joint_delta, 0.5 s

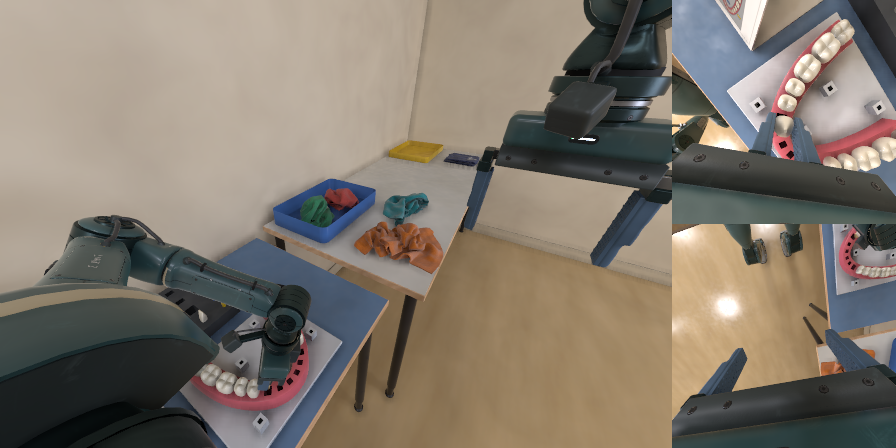R joints 125 11 -94 80 -56 98 -110, 417 6 493, 0 0 -100, 0 100 0, 110. L joints 62 73 -97 130 66 -90 15, 239 330 110, -24 25 -94, 73 68 -1, 24. Torso joints 435. Base. Camera 103 52 645, 70 49 -52, 58 -82 0

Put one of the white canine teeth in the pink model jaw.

L459470481453457545503496 B500500500
